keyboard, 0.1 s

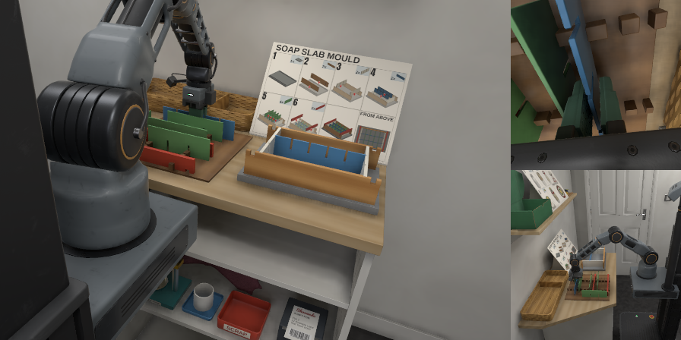R -132 368 1005, 1 100 0, 32 0 95, 12. Base. Camera 415, 5 46 89, 99 -11 0

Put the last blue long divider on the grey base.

> x12
